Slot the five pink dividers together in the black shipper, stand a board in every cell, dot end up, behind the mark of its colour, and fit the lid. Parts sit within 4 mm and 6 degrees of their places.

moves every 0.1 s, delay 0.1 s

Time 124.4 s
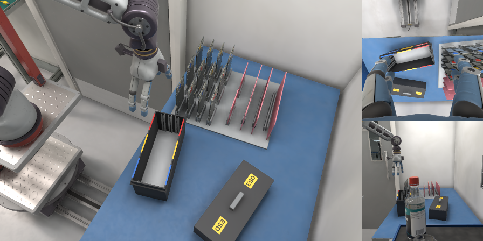C557 R478659382499600500544501590126t518426647i518574647m482574647r482426647e392557383

hold
B505500505
B517500519
B533500537
B547499554
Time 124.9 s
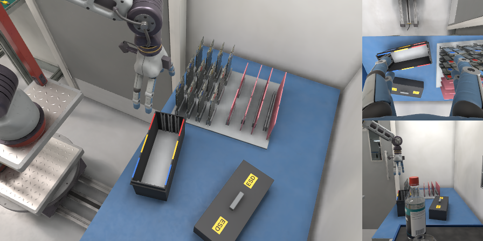C557 R483659386499600500541500591126t518426647i518574647m482574647r482426647e395557383

B556497564
B559495568
B555493564
B545491554
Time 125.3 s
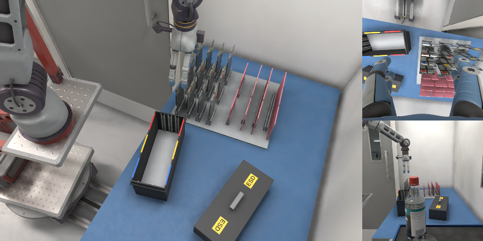C557 R505659410499600499524501597126t518426647i518574647m482574647r482426647e417557391

B531492538
B515496519
hold
hold
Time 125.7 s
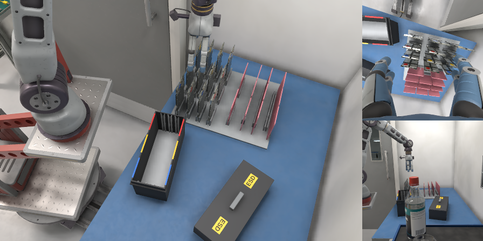C557 R514659422499600499515501599126t518426647i518574647m482574647r482426647e431557397

hold
hold
hold
R507504499500502500500t500501500i500499500m500499500r500501500
R514507499500505500500t500504500i500496500m500496500r500504500
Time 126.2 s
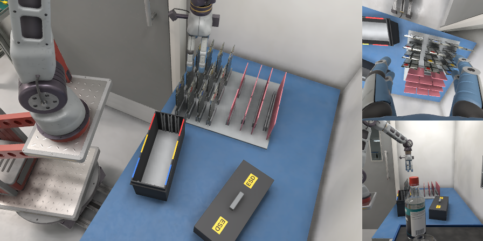C557 R513659422499600499515501599126t518426647i518574647m482574647r482426647e431557397

R522511499500511500500t500508500i500492500m500492500r500508500
R524512498500516500500t500510500i500490500m500490500r500510500
R525514498500520500500t500510500i500489500m500489500r500511500
R523512498500520500500t500508500i500489500m500489500r500511500
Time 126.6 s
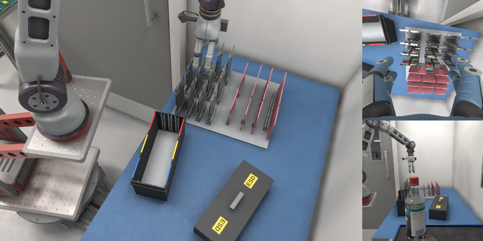C557 R521663421499600499528501596116t518434647i518566647m482566647r482434647e438559398

R521511499500520500500t500506500i500489500m500489500r500511500
R520511498500520499500t500505500i500489500m500489500r500511500
R519511498500520499500t500506500i500489500m500489500r500511500
R519510498500520500500t500507500i500489500m500489500r500511500
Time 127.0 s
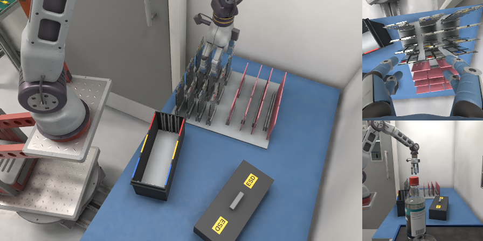C557 R529667420499600500554501584094t518443647i518553647m482553647r482447647e447563399

R519509499500520500500t500508500i500489500m500489500r500511500
R518509499500520500500t500508500i500489500m500489500r500511500
R517509499500520499500t500509500i500489500m500489500r500511500
R517510498500520499500t500509500i500488500m500488500r500512500
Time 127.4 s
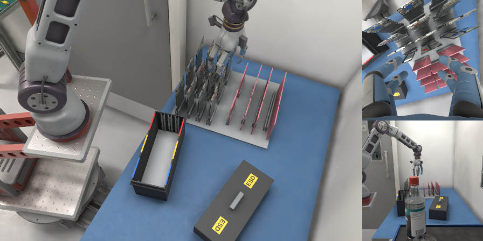C557 R537671420499600500576501565072t518452647i518540647m482540647r482460647e454567400

R518509498500520499500t500509500i500488500m500488500r500512500
R518509499501520500500t500509500i500487500m500487500r500513500
R517509499501520500500t500510500i500488500m500488500r500512500
R518509499500520500500t500511500i500488500m500488500r500512500
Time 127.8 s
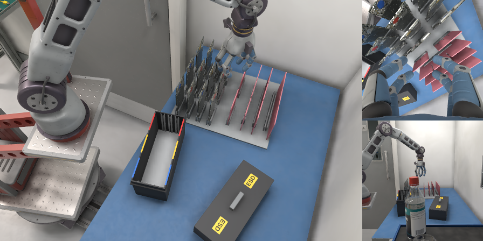C557 R544675419499600500591501541048t518463647i518527647m482527647r482473647e461572401

R518509498500520500500t500511499i500494499m500494499r500506499
R518510498500520500500t500511499i500495499m500495499r500505499
R518511498500520499500t500511500
R520511499500520499500t500501500i500496499m500496499r500504499
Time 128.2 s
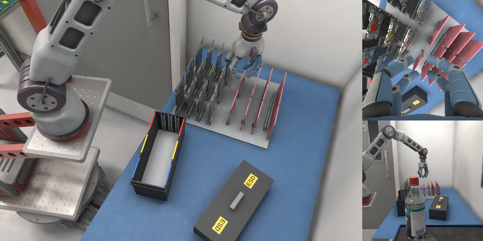C557 R551679419499600500599501514025t518476646i518517646m482517646r482483646e467577401

R520512499500520500500t500504499i500490497m500490497r500510497
R519515499500520500500t500502500i500500501m500500501r500500501
R518518499500520500500t500504500i500502501m500502501r500498501
R517521499500519499500t500503501
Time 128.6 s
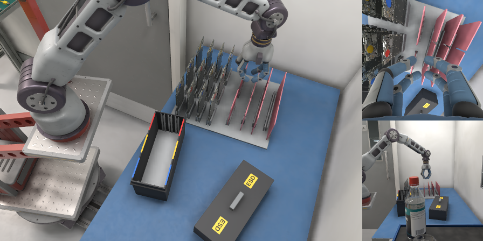C557 R559684418499600500599501486012t518482646i518510645m482510645r482490645e474583402

R514522499500515499500
R508520499500510500500
R504513499500505500500t500501500
R501508500
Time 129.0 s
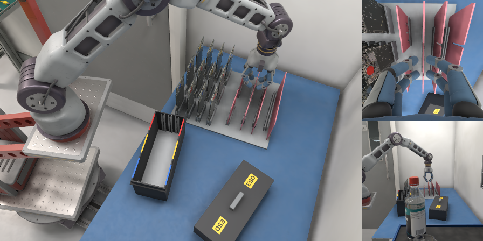C557 R565692418500600500594500465014t518484647i518515647m482515647r482485647e480590402

R500503500
hold
R500501500
hold
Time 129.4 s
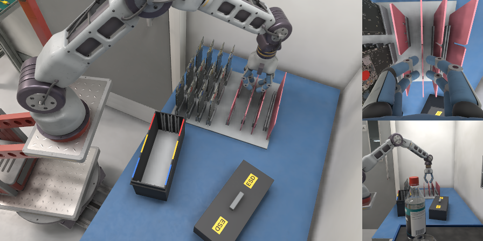C557 R565695418500600500593500463014t518485647i518515647m482515647r482485647e481591402

hold
R500507500
R500513500500501500500
R500516500
R500513500
R500509500
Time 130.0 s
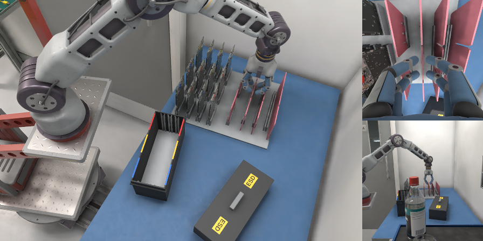C557 R565699418500600500593500462014t518485647i518515647m482515647r482485647e482592402

hold
hold
hold
R500500500t500504500i500497500m500497500r500503500
Rt500506500i500495500m500495500r500505500
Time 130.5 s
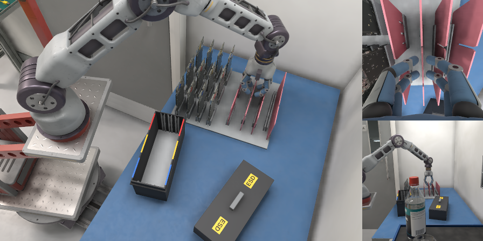C557 R565701418500600500593500462014t518485647i518515647m482515647r482485647e483593403

R500501500
Rt500506500i500495500m500495500r500505500
Rt500506500i500495500m500495500r500505500
Ri500495500m500495500r500505500
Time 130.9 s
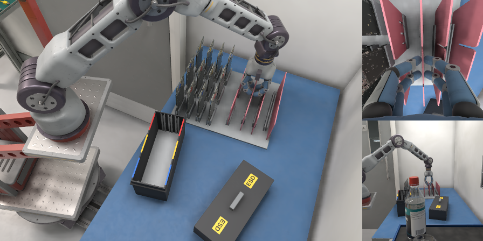C557 R565701418500600500593500463002t518492647i518510647m482510647r482490647e483593403

Rt500502499i500498499m500498499r500502499
R500499500t500507496i500491495m500491495r500508496
R500492500t500512493i500484491m500484491r500515492
R500483500t500515492i500480489m500480489r500518490
R500472500t500514493m500481491
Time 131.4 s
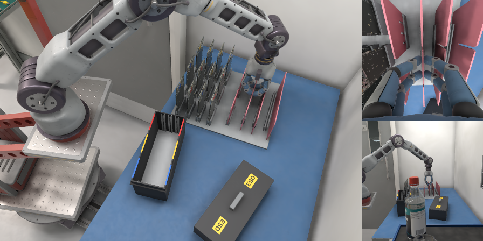C557 R565701418500600500593500463000t518494647i518508646m482508646r482493646e483593403

R499464499i500481491
R495455497r500516492
R491449494
R483448488500499501500
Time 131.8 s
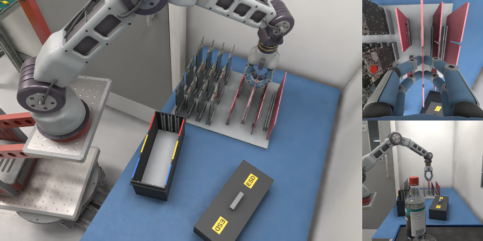C557 R564687417500600500593500463000t518494646i518508646m482507646r482494646e478587402

R474451481500498501500
R465459475
R460467472500498500500
R456476469500498500500
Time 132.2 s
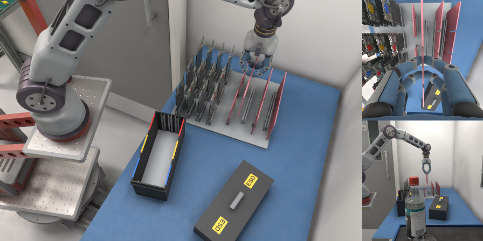C557 R555667410500600500593500464000t518494646i518508646m482507646r482494646e465575397

R454482467500498500500
R452489465500498500500
R451493465500497501500
R451496465499497501500
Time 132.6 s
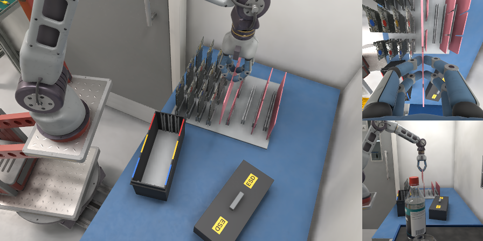C557 R537659397501600500594500467000t518494646i518508646m482507646r482494646e447563391

R452499465499497500500
R451500465
R451500465500498500500
R451500465500497501500
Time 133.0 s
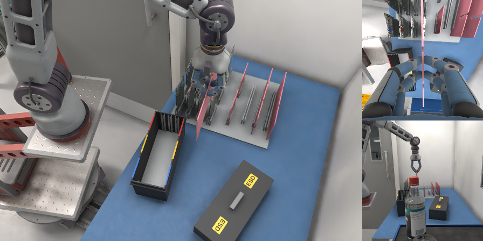C557 R517658383501600500596499471000t518494646i518508646m482507646r482494646e429556386

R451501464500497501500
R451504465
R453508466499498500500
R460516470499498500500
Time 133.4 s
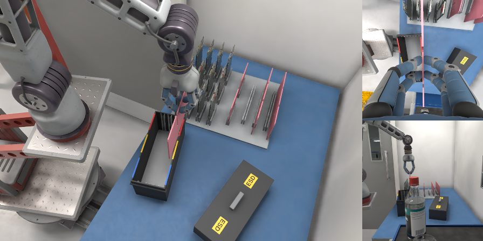C557 R496659369501600501596500474000t518494646i518508646m482507646r482494646e413552385

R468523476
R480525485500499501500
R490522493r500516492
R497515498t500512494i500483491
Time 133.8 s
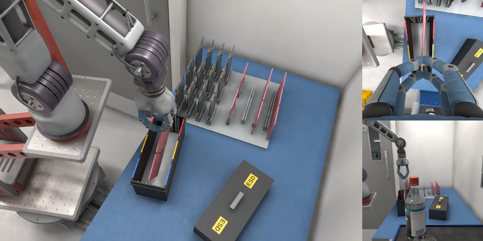C557 R483667359501600501597499476000t518496646i518505645m482505645r482496645e407552385

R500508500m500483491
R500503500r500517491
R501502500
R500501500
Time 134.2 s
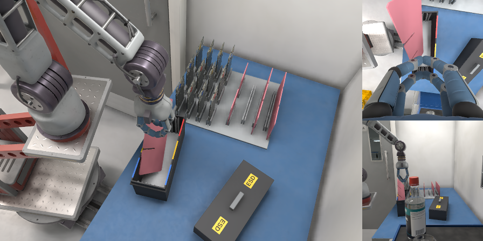C557 R482671358500600501597500476000t518496646i518506646m482505646r482495645e409552384

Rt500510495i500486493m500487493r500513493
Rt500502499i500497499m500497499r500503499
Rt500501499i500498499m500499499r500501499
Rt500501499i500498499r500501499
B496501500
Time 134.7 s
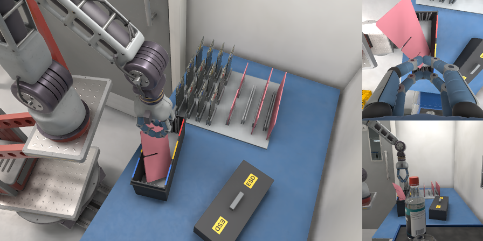C557 R482671358500600501597500476000t518494646i518507646m482507646r482494646e410552384

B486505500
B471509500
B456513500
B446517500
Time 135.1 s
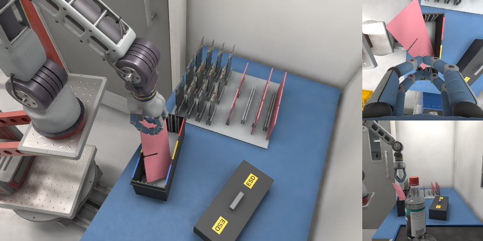C557 R475671362500600501597500476000t518494646i518507646m482507646r482493645e405552386

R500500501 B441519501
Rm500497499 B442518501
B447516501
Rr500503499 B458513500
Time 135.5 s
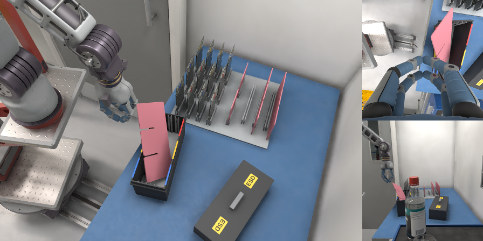C557 R453671373500600501597500476000t518494646i518507646m482507646r482493645e383552397

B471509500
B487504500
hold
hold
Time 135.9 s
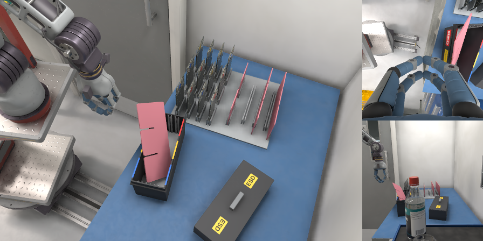C557 R443671378501600501597500477000t518494646i518507646m482507646r482494645e371552403

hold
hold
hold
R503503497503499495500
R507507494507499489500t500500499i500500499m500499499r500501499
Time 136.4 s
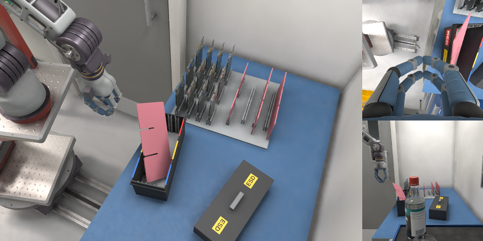C557 R444671377500600501597500476000t518494646i518507646m482507646r482494645e371552402

R509509492509499486500t500494500i500505500m500504500r500495501
R510510492509499485500t500490500i500509501m500508501r500491501
R510510491509498484500m500508501
R511511491509498484500
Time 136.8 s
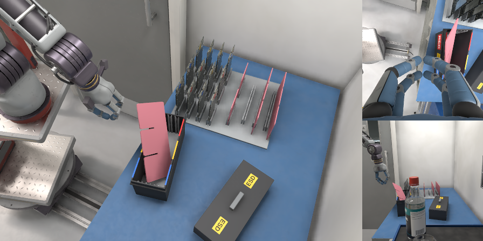C557 R448674375517598512596486477005t518489646i518511646m482510646r482490646e372552401

R511511491509498484500i500502500
R511511491509498484500
R510511491509498483500
R511511491510498483500t500501501i500499500
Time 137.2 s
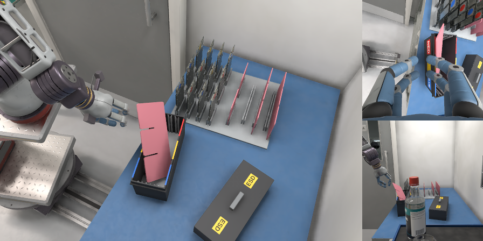C557 R452679372537589525592468476016t518484646i518516647m482515647r482485646e377553395

R511511490510498484500
R512511490509498484500
R511511491509498484500
R511511492509499484500
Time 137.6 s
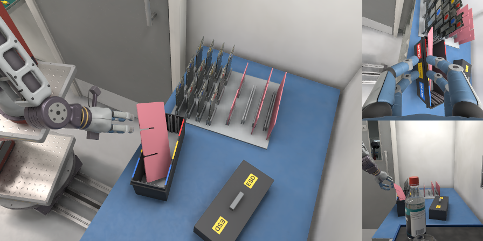C557 R457683369555574537583452473014t518485647i518515647m482515647r482485646e385557382

R510510492508499485500
R509509493507499487500
R506506496504499492500
R503503500
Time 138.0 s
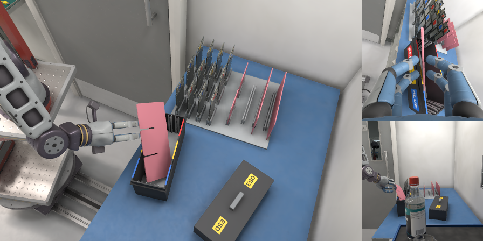C557 R462686366568557546573439468014t518485647i518515647m482515647r482485646e394564367

R501500501
hold
hold
hold
R502501503
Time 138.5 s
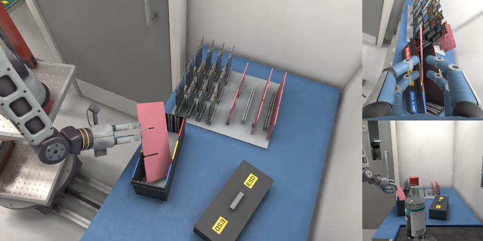C557 R463687366570554547571438467014t518485647i518515647m482515647r482485646e395566365

R503503505
R506505506
R507506506
R508506506
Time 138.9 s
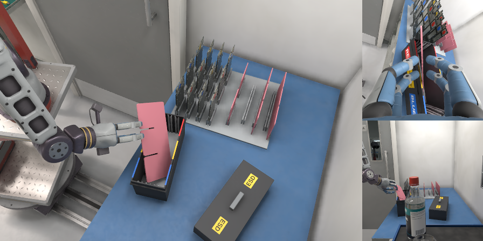C557 R464688367569554547571438467014t518485647i518515647m482515647r482485646e397566365

R508506505
R507505504
R505504503
hold
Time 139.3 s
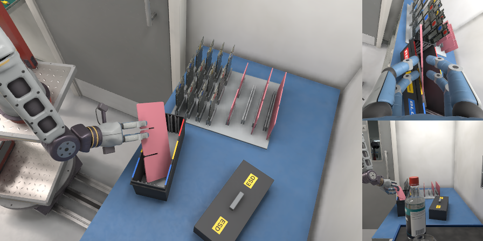C557 R467691369569555547571438467014t518485647i518515647m482515647r482485646e400568365

hold
hold
R501500500t500503500i500498500m500498500r500501500
Rt500506500i500495500m500495500r500505500
Ri500495500m500495500
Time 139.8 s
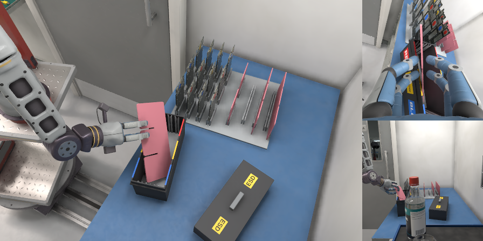C557 R468691370569555547571438467013t518485647i518515647m482515647r482485646e401568365

Rt500506500i500495500m500495500r500505500
Rt500506500i500495500m500494500r500505500
Ri500495500m500495500r500505500
Rt500501499i500499500m500494500r500505500
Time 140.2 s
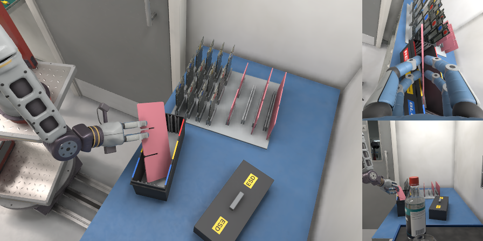C557 R468691370569555547571438467001t518492647i518510647m482510647r482490647e401568365

Rt500503498i500497498m500497498r500502499
Rt500510495i500487494m500488494r500510495
Rt500517492i500478489m500480489r500520489
Rt500520489i500473485m500474485r500525485
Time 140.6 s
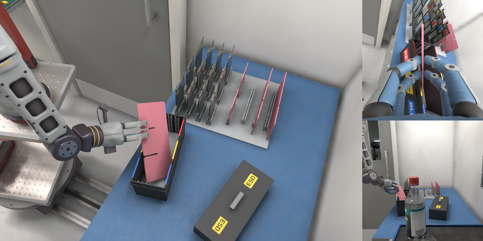C557 R468691370569555547571438467000t518493647i518508647m482507647r482492647e401568365

R500497501r500524486
R498492501t500519490
R497487501
R497483501
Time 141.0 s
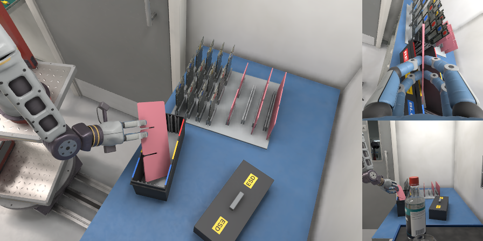C557 R468690370569555547571438467000t518495646i518508646m482506646r482493646e400567366

R498478502499500503500
R499474502495501509500
R500472502492501514500
R502473502490502516500
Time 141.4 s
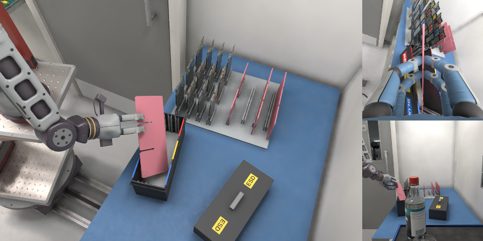C557 R467682370567559545574441469000t518495646i518508646m482506646r482493646e392561375

R505476502490502517500
R507477502490502517500
R510479500490502517500
R511481500490502516500
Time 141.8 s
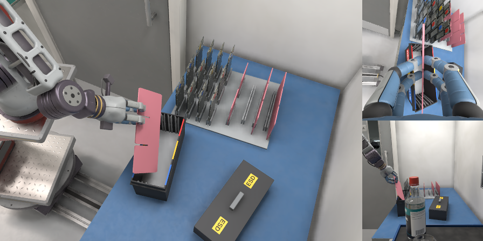C557 R468672371551579534586455474000t518495646i518508646m482506646r482493646e383555390

R514484500491502516500
R515486501491502517500
R518490500490502517500
R520493499489502517500
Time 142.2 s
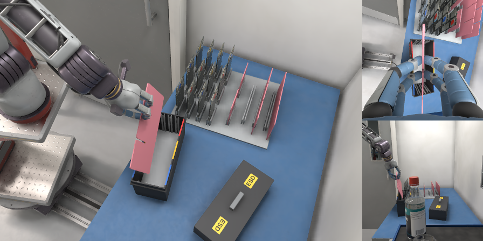C557 R473665370532592521593472477000t518495646i518508646m482506646r482493646e383554394

R522499499490503517500
R523505499490503517500
R520512499491502514500
R513516499493501510500
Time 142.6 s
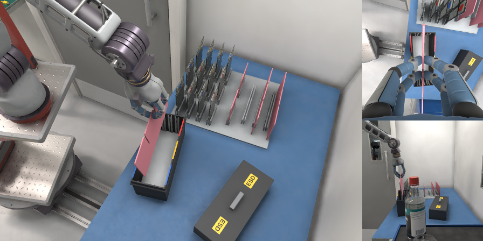C557 R481665369510599507597492477000t518495646i518508646m482506646r482493646e395558394

R506515499496501506500
R503510500
R500505500
R499503500
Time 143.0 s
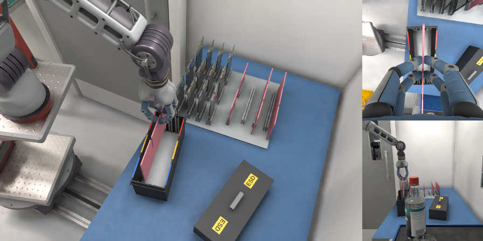C557 R484670369500600500597500476000t518495646i518508646m482506646r482493646e405562393

hold
hold
hold
R501504501500498500500
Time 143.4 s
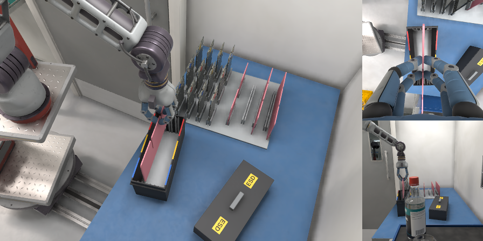C557 R484671369500600500597500476000t518495646i518508646m482506646r482493646e405562393

R501507501500496500500
R501506501
hold
hold
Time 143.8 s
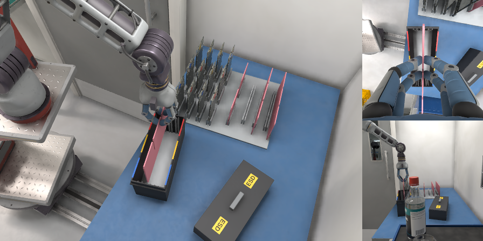C557 R484673369500600500598500480000t518495646i518508646m482506646r482493646e406562393

hold
R500501500
R500503500
R500505500
R500506500
R500506500
